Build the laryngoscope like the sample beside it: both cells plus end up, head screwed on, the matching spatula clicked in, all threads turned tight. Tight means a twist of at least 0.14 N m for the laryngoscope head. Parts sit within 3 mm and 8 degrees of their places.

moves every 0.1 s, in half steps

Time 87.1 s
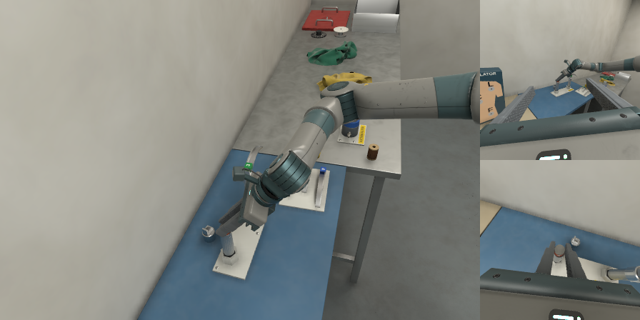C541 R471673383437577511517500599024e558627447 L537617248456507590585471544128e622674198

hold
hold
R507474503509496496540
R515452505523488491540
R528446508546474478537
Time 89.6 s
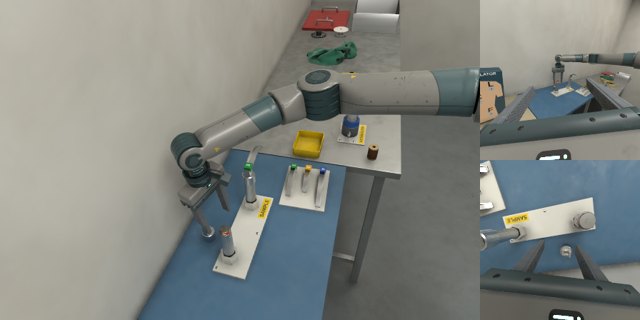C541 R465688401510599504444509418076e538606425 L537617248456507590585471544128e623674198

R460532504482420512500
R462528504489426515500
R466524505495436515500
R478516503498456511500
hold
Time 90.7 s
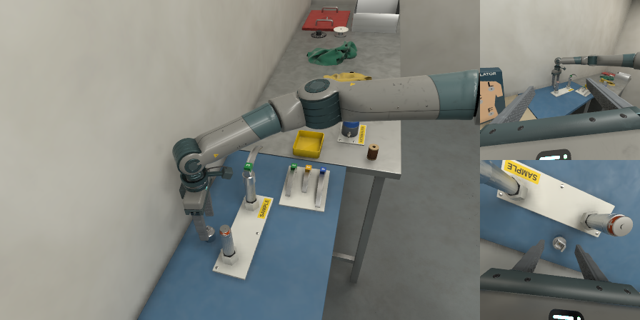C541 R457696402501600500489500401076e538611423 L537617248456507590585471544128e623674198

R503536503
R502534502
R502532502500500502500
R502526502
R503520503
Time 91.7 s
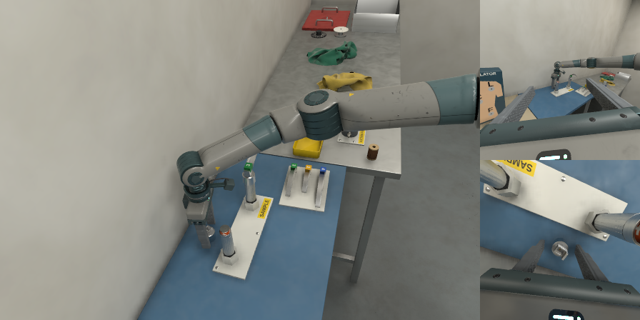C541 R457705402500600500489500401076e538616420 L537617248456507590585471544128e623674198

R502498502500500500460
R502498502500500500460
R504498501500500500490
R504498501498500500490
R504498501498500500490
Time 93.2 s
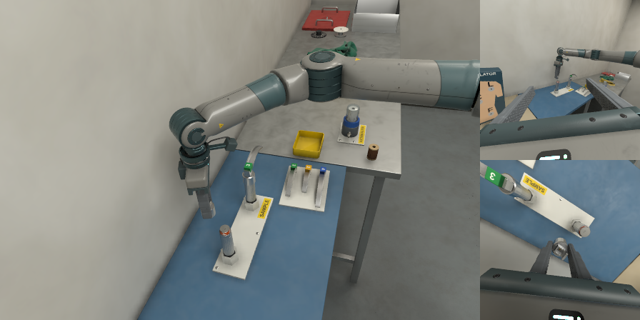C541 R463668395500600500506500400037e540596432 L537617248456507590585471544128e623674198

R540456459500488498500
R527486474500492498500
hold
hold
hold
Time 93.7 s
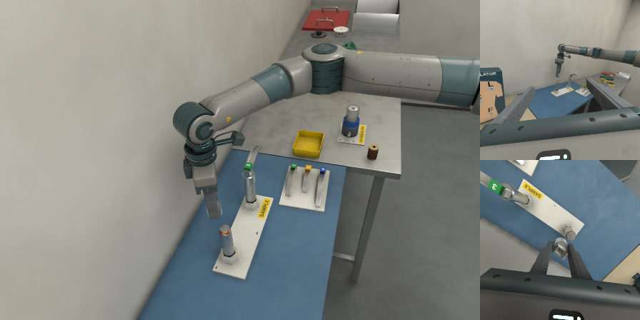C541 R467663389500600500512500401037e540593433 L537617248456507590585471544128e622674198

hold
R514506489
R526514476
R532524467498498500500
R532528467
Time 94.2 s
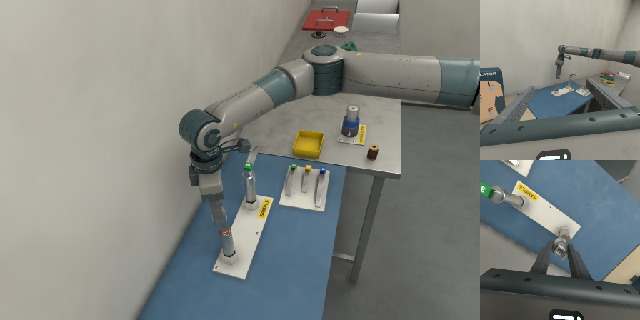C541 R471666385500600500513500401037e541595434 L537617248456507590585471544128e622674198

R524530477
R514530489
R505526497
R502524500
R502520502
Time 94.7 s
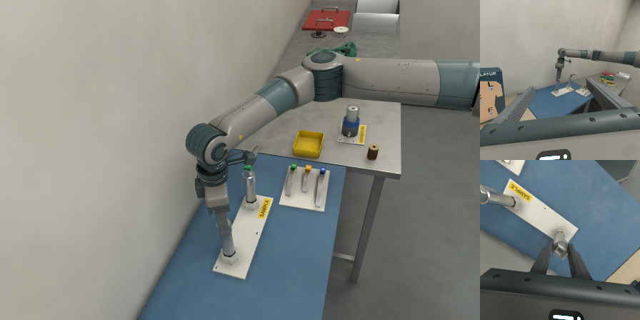C541 R473672382500600500513500401037e541598434 L537617248456507590585471544128e622674198

R502518502
R502512502500500502500
hold
R502500502
hold
hold
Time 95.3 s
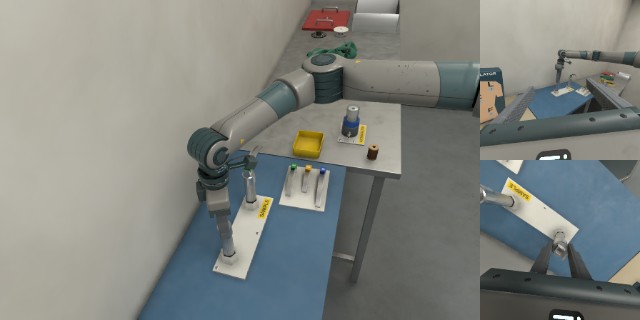C541 R473674382500600500513500401037e541600434 L537617248456507590585471544128e622674198

R503500503500544500504
R503500503500586500500
R502500502500616500500
R502500502500624500500
R502500502500628500500
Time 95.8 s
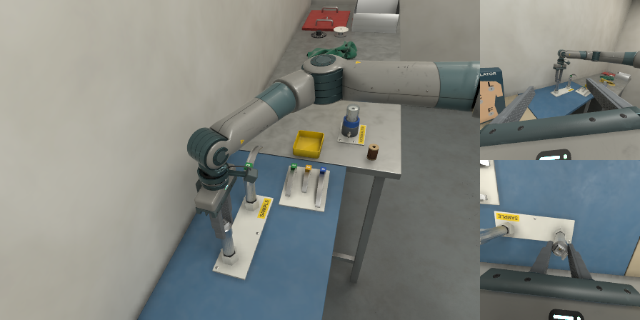C541 R473674382500600500464500407037e541600434 L537617248456507590585471544128e622674198

R502500502498628500500
R502500502498626500500
R502500502500626500500
R502500502500626500500
R502500502500628500500
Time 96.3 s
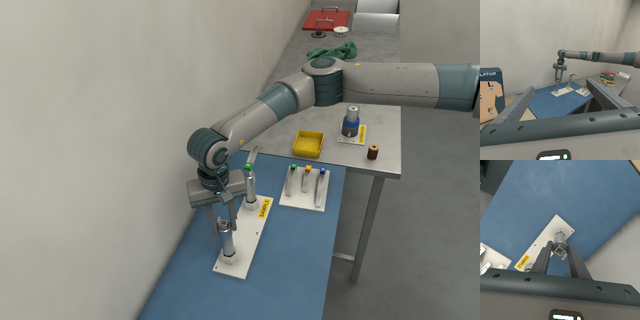C541 R473674382500600500403500478037e541602433 L537617248456507590585471544128e622674198

R502500502500628500500
R502500502500626500500
R502500502500626500500
R502500502500626500500
R502500502500628500500
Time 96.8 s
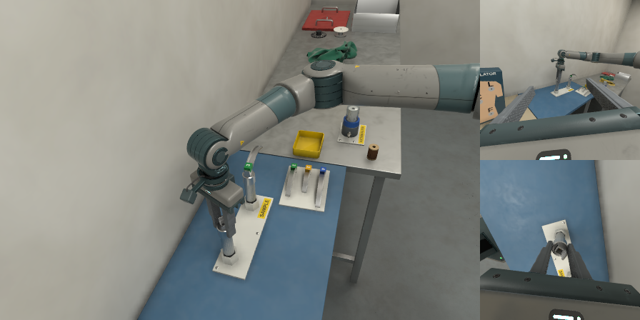C541 R473674382500600500427500568037e541604433 L537617248456507590585471544128e622674198

R502500502500628500500
R502500502500626500500
R502500502500626500500
R502500502500626500500
R502500502500628500500
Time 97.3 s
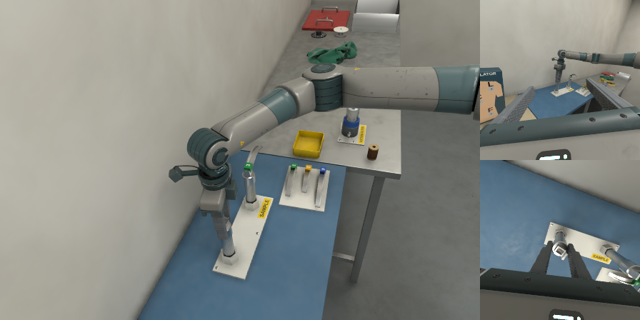C541 R473674382500600500525500597037e542606433 L537617248456507590585471544128e622674198

R502500502500628500500
R502500502500626500500
R502500502500626500500e499506496
R502500502500620500500
R502500502500584500500
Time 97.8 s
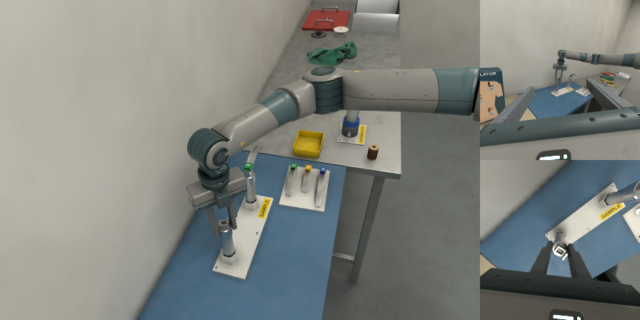C541 R473674382500600500594500534037e542607433 L537617248456507590585471544128e622674198

hold
hold
hold
hold
R503500503500458500512
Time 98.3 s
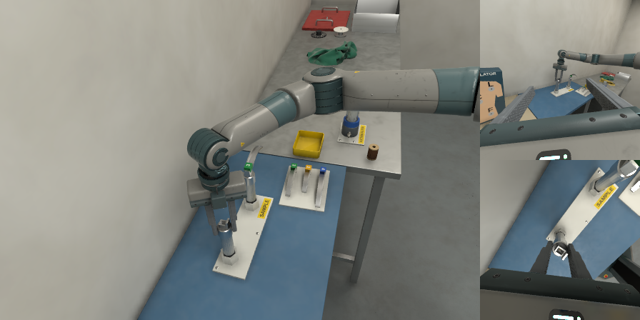C541 R473674382500600500599500517037e542608433 L537617248456507590585471544128e622674198

R503500503500414500500
R502500502500382500500
R502498502500374500500
R502498502500374500500
R502498502500374500500
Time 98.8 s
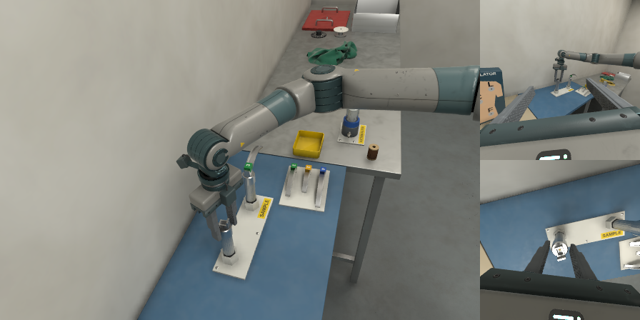C541 R473675382500600500557499582049e542606433 L537617248456507590585471544128e622674198

R500498502498374500500
R500498502498374500500
R502498502500374500500
R502498502500374500500
R502498502500372500500
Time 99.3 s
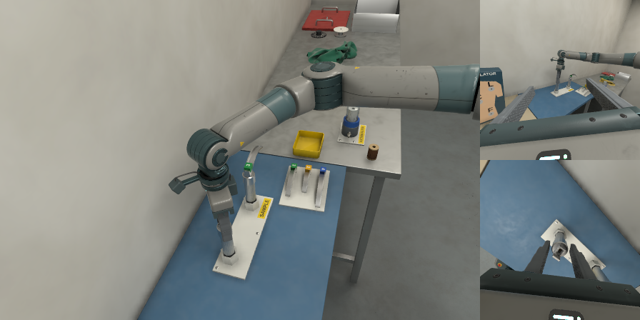C541 R473675382500600500464500593049e541604433 L537617248456507590585471544128e622674198

R502498502500372500500
R502498502498374500500
R502498502498374500500
R502498502498374500500
R502498502500374502500
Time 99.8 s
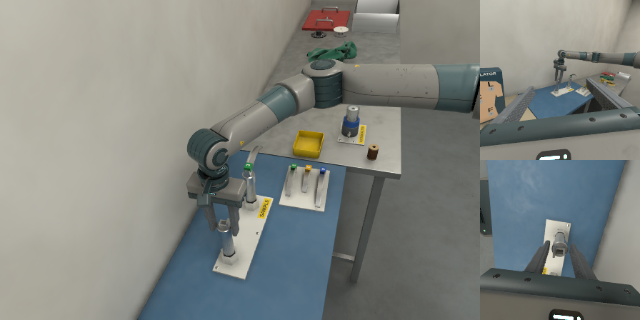C541 R473675382500600500403500522049e541603434 L537617248456507590585471544128e622674198

R502498502500374502500
R502498502500374500500
R502498502500372500500
R502498502500372500500
R502498502500374500500
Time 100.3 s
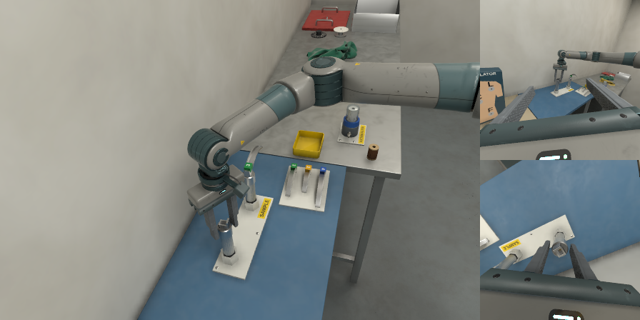C541 R473675382500600500427500432049e541602434 L537617248456507590585471544128e622674198

R502498502500374500500
R502498502500374500500
R502498502500380500500
R502498502500416500500
hold
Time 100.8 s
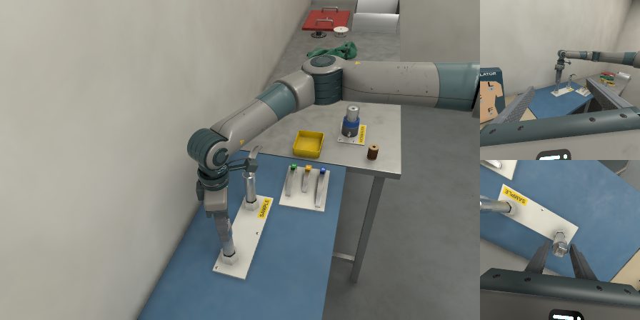C541 R473675382500600500508500400049e541601434 L537617248456507590585471544128e622674198

hold
hold
hold
R502498502500506500482
R502498502500520500500
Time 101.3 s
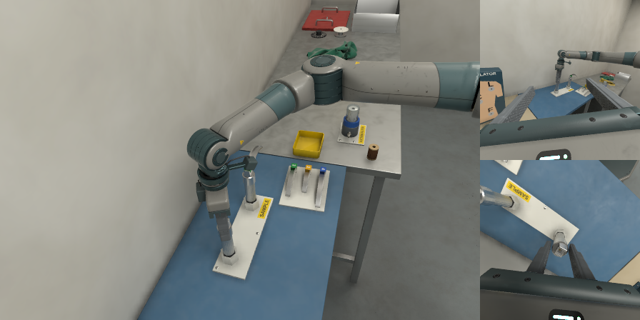C541 R473675382500600500511500401037e541601434 L537617248456507590585471544128e622674198

R502498502500554500500
R502498502500590500500
R502498502500614500500
R502498502500624500493
R502498502500626500504
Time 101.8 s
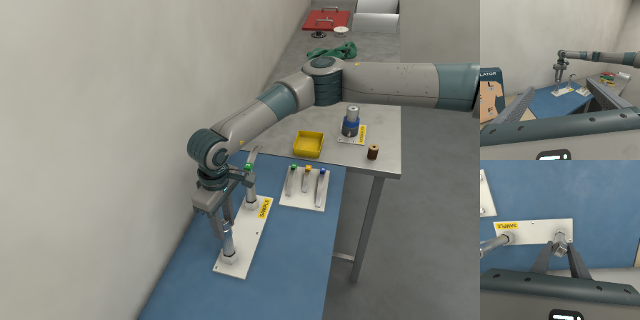C541 R473675382500600500442500419037e541601434 L537617248456507590585471544128e622674198

R502498502500626500500
R502498502500626500500
R502498502500626500500e497500495
R502498502500626500500
R502498502500626500500
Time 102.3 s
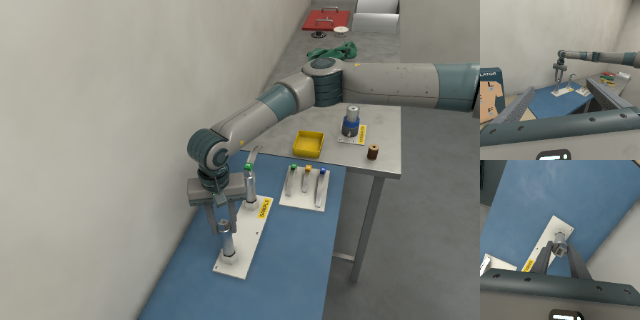C541 R473675382500600500400500502037e541602434 L537617248456507590585471544128e622674198

R502498502500626500500
R502498502500626500500
R502498502500626500500
R502498502500626500500
R502498502500626500500
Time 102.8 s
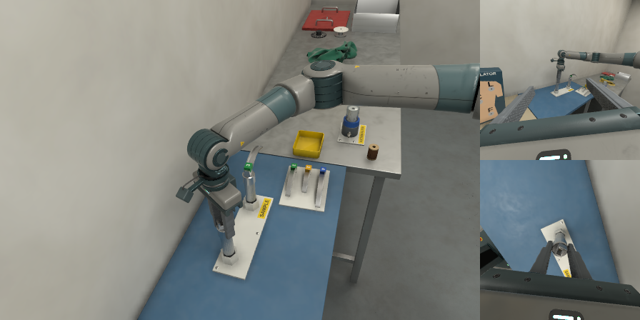C541 R473675382500600500445500584037e541604433 L537617248456507590585471544128e623674198

R502498502500626500500
R502498502500626500500
R502498502500626500500
R502498502500626500500
R502498502500626500500
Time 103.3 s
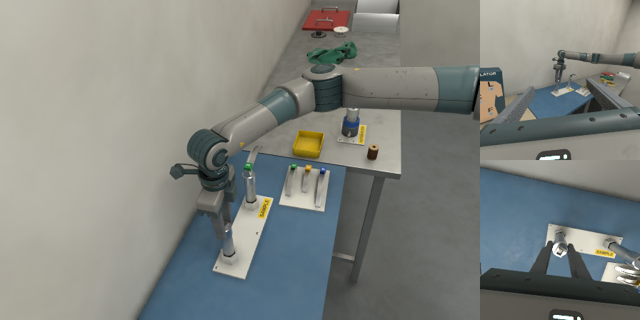C541 R473675382500600500538500592037e541606433 L537617248456507590585471544128e622674198

R502498502500626500500
R502498502498626500500
R502498502498626500500
R502498502500620500500
R502498502500584500500
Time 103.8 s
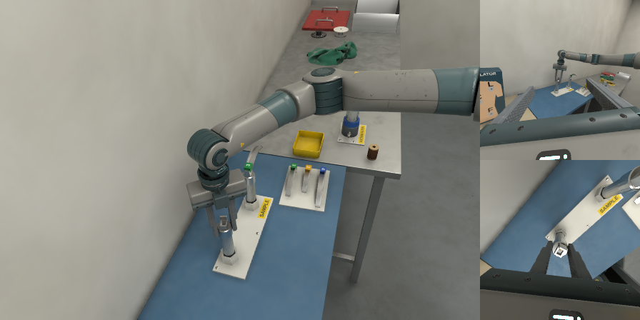C541 R473675382500600500597500523037e542608433 L537617248456507590585471544128e622674198

hold
hold
hold
hold
R502498502500456500512
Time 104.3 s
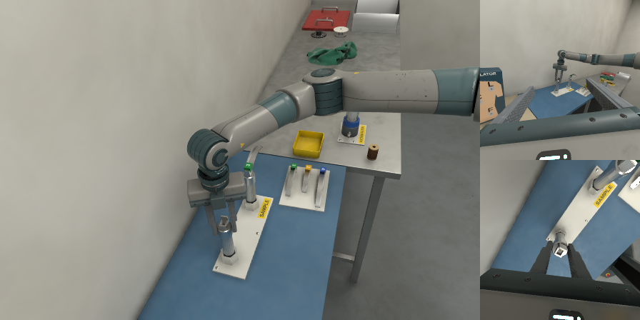C541 R473675382500600500599500515042e542608433 L537617248456507590585471544128e623674198

R502498502500414500500
R502498502500382500500
R502498502498374500500
R502498502498372500500
R502500502500374500500
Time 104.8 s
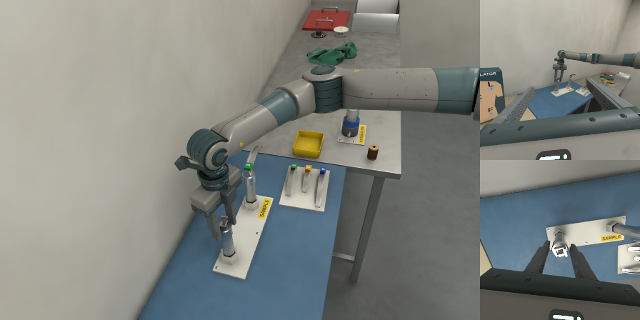C541 R473675383501600500551500586049e542607433 L537617248456507590585471544128e623674198

R502498502500374502500
R502498502500372500500
R502498502500372500500
R502498502500372500500
R502498502498372500500
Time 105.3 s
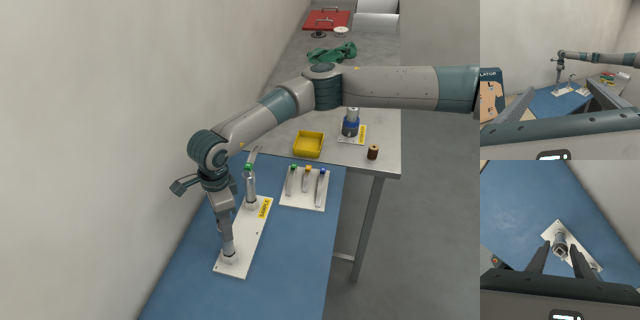C541 R473675382500600501457499590049e541605433 L537617248456507590585471544128e623674198

R502498502498372500500
R502498502500374500500
R502498502500374500500
R502498502500372500500
R502498502500372500500
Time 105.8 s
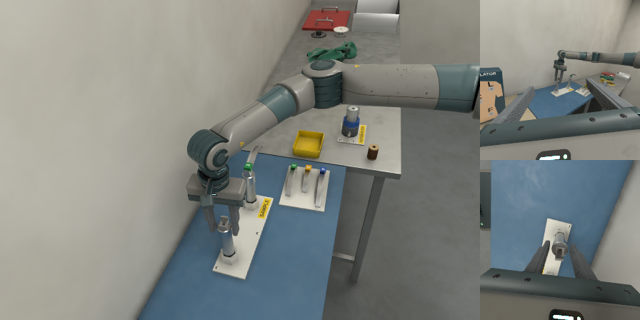C541 R473675382500600500401500514049e541603433 L537617248456507590585471544128e623674198

R502498502500372500500
R502498502500372500500
R502498502500372500500
R502498502498372500500
R502498502498374500500
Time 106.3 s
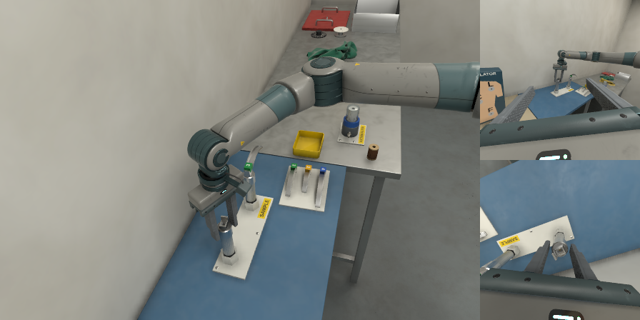C541 R473675382500600500434500425049e541602434 L537617248456507590585471544128e623674198

R503498503500374500500
R502498502500372500500
R502498502500380500500
R502498502500416500500
hold
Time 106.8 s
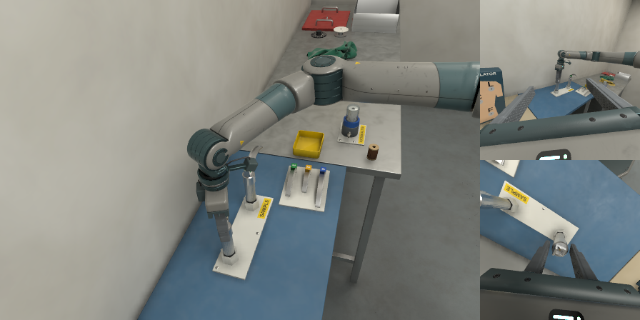C541 R473675382500600500511500401049e541601434 L537617248456507590585471544128e623674198

hold
R502498502
hold
R502498502500500500482
R502498502500506500500
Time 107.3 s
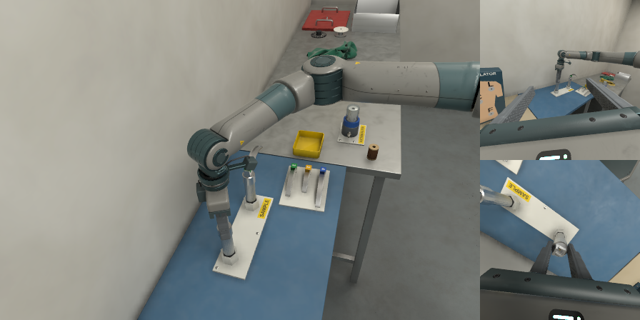C541 R473675382500600500513500401037e541601434 L537617248456507590585471544128e623674198

R502498502500518500500
R502498502500554500500
R502498502500590500493
R502498502500614500504
R502498502500622500500
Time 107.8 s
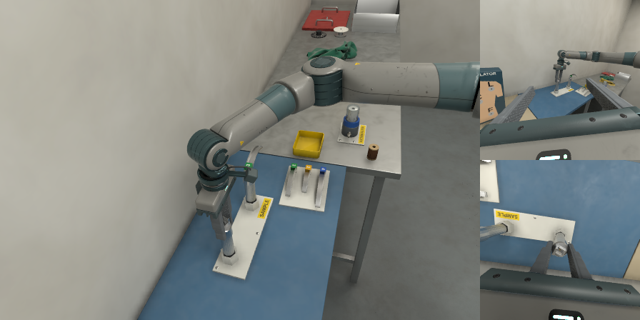C541 R473675382500600500459500409037e541601433 L537617248456507590585471544128e622674198

R502498502500624500500e500498498
R502498502500626500500
R502498502500626500500
R502498502500626500500
R502498502500626500500
